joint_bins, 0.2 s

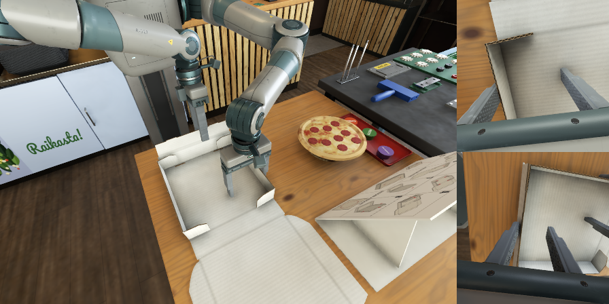R joints 109 9 -112 117 89 -70 19, 491 21 114, 17 -4 -98, 98 -5 17, 51. L joints 82 18 -93 79 -97 84 -121, 679 74 16, 1 2 -100, -4 -100 -2, 101. Torso joints 663. Base. Camera 1011 -140 571, -63 30 -72, 49 87 -6

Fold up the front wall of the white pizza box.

128 129 132 145 131 128 142 56 128 128 128 129 128 128 128 202 128 128 128 128
